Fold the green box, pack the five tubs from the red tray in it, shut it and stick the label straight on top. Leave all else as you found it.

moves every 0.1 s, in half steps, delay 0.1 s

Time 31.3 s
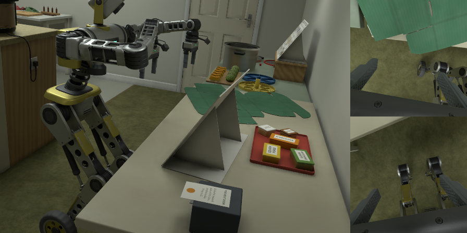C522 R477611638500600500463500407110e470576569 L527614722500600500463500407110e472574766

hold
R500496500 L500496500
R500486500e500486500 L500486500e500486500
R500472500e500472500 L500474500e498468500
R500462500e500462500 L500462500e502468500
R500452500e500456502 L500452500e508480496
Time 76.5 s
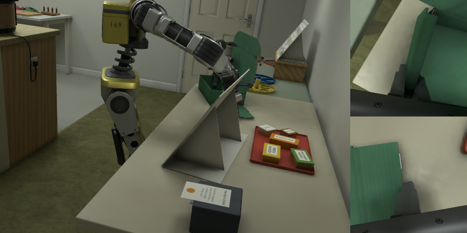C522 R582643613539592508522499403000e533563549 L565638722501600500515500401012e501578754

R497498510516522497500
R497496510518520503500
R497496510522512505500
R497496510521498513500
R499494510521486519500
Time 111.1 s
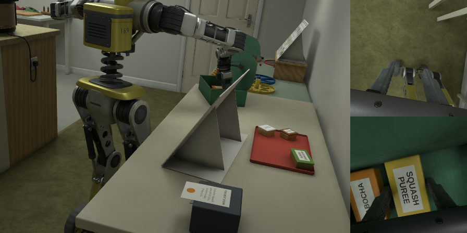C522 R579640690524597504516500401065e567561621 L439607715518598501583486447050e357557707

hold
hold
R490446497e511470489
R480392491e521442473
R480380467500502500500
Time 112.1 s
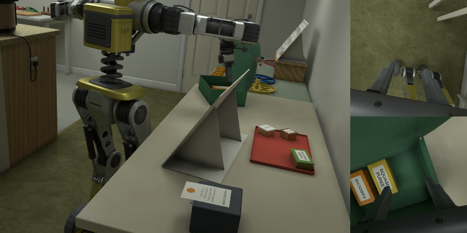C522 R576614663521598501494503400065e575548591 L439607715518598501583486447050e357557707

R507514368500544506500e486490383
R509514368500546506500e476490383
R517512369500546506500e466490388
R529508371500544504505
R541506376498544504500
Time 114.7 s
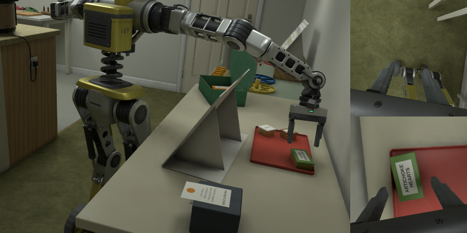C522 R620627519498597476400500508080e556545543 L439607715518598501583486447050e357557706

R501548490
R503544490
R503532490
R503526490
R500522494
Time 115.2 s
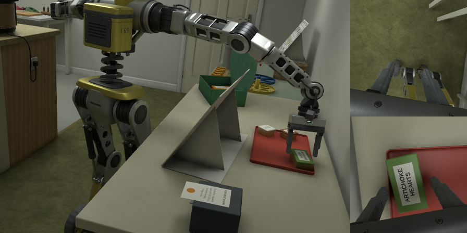C522 R620636517498597476400500508080e562547551 L439607715518598501583486447050e357557706

R500514500
hold
hold
R500500500500500500470
hold
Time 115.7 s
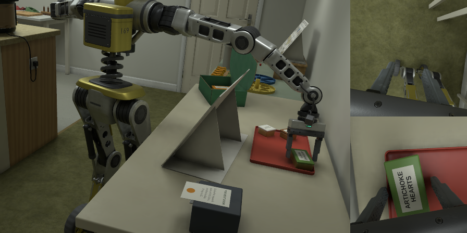C522 R620639516498597476400500508080e565550556 L439607715518598501583486447050e357557706

hold
hold
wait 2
R500500500500502500490
hold
hold
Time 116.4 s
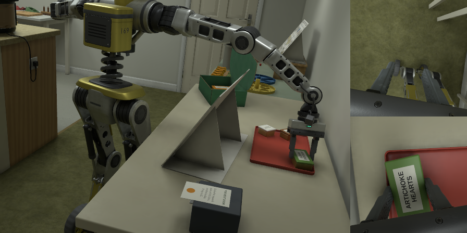C522 R620639516498597476400500508057e565550556 L439607715518598501583486447050e357557706

hold
R498480502
R498462504
R500454502
R500450500
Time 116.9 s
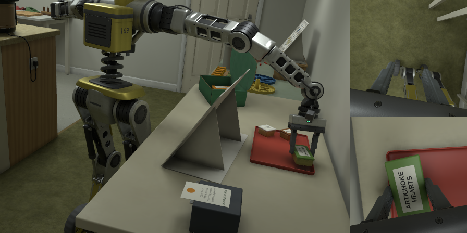C522 R620633517498597476400500509057e560546548 L439607715518598501583486447050e357557707

R500452502
R501444522
R505428552
R510434581
R509464605
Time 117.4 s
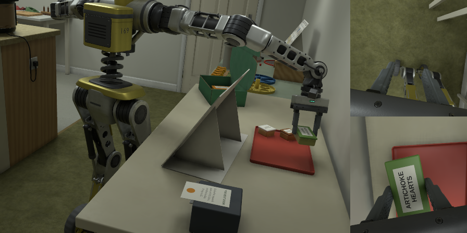C522 R621616527498597476400500509057e554540541 L439607715518598501583486447050e357557707

R498492620502496500500
R483502625502490500500
R468502620504476502500
R456502618508456504500
R448500615510444505500
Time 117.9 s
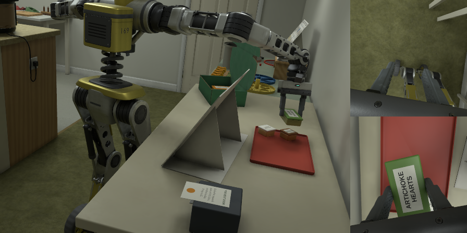C522 R615615560502598478401499489057e553538540 L439607715518598501583486447050e357557707

R444500613508442504500
R444502613508442504500
R444502613508440502500
R444500613506440500500
R442500613504442500500
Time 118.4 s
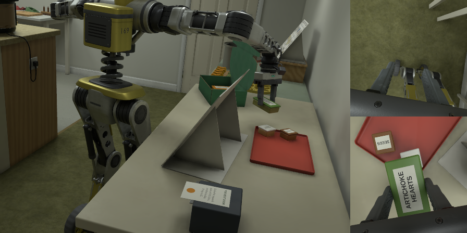C522 R600615588509599487419500442057e554537541 L439607715518598501583486447050e357557707

R444500613502442500500
R448500613502440498500
R454500616502440496500
R458500618500442496500
R466498622498442494500
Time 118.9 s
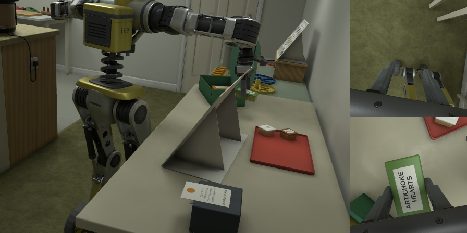C522 R584615623517598496469502405057e565544556 L439607715518598501583486447050e357557707

R473498625498442492500
R481498625498448492500e537528602
R483498625498454494500e528524608
R485498625498468496500e520518615
R484500623500486498500e510518617
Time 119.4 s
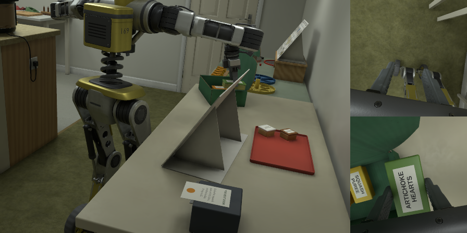C522 R578615658523597503514500401057e574552585 L439607715518598501583486447050e357557707

R487498593
R492498544
hold
hold
hold
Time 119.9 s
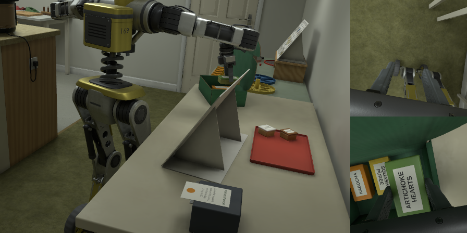C522 R576615671524597504515501401057e574554597 L439607715518598501583486447050e357557707

hold
R512526501
R522554501
R522564503
R518562505
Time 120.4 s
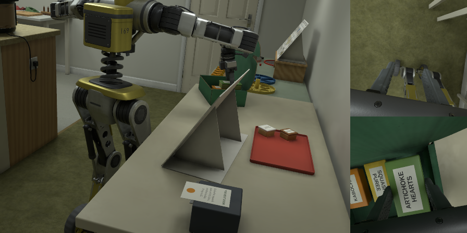C522 R579623671523597504515500401057e574556598 L439607715518598501583486447050e357557706

R510562503
R506560500
R502548500
R500532498
R498516500
